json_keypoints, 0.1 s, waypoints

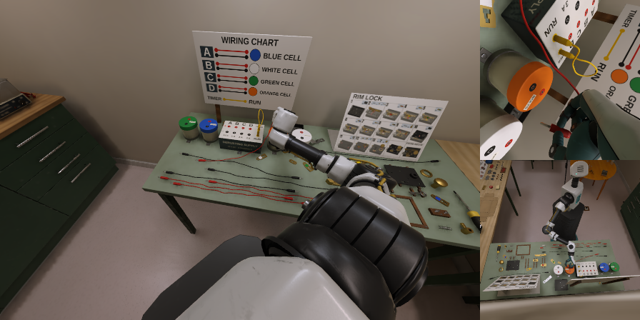R 414 -636 178, -6 -90 -43, 96 7 -29, 0, tips 18 33 107, 19 53 109, 7 45 63, -10 43 56, -22 42 51. Base. Head -38 50. Camera 55 -53 657, 50 -39 -77, -61 -79 0
{"arm": {"points": [420.8, -527.6, 229.7, 403.8, -636.5, 181.1, 423.4, -635.0, 175.2], "thumb": [18.2, 33.4, 106.7], "index": [19.1, 53.0, 108.9], "middle": [6.5, 44.8, 62.8], "ring": [-10.3, 42.7, 55.8], "little": [-22.2, 41.8, 50.9]}, "base": [0.0, 0.0, 0.000], "head": [-0.662, 0.871]}

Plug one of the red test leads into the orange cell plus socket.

{"arm": {"points": [428.9, -524.9, 231.2, 430.8, -638.5, 191.3, 450.5, -635.8, 189.6], "thumb": [17.7, 46.4, 98.2], "index": [23.0, 34.0, 92.9], "middle": [6.5, 44.8, 62.7], "ring": [-9.7, 41.9, 56.4], "little": [-21.7, 41.7, 50.9]}, "head": [-0.659, 0.871]}
